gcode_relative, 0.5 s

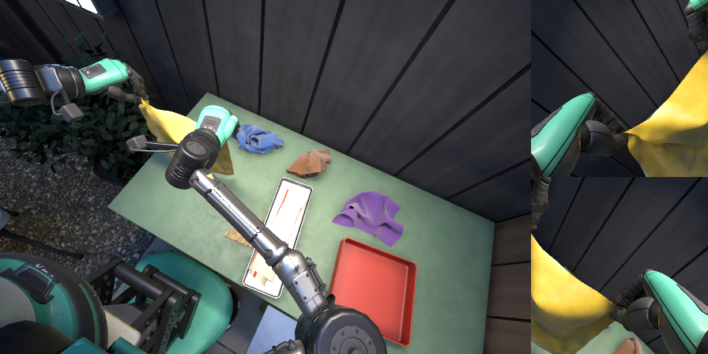R 508 -68 1076, 33 11 -94, 90 24 35, 0, tips 16 41 125, 24 50 126, 4 47 126, -12 47 122, -27 49 109. L 508 153 1082, 35 -12 -93, -89 27 -37, 0, tips 14 -39 125, 17 -51 126, 3 -47 126, -13 -47 121, -28 -48 110. Base. Camera 238 -305 1560, 41 15 -90, 45 -89 5

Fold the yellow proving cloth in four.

T1 G91 G1 X0.7 Y-0.6 Z2.9 A-0.7 B-0.3 C-0.4 S0.0
T2 G91 G1 X0.9 Y0.3 Z-2.1 A-0.2 B0.2 C1.1 S0.0
